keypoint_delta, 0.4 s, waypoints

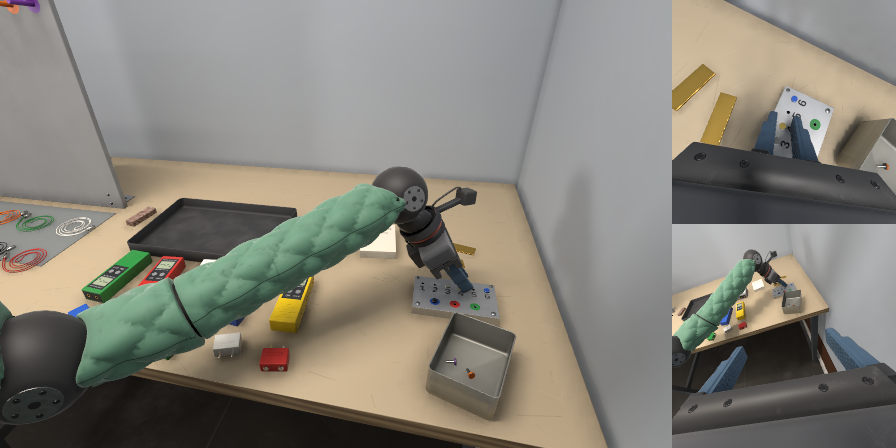R 20 203 -14, 26 49 83, 95 2 -31, 110. L 209 444 523, 58 81 -1, -1 0 -100, 20. Camera 479, -2 52 85, 100 3 0

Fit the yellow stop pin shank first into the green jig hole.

R500500500 L500504499501500500501499500
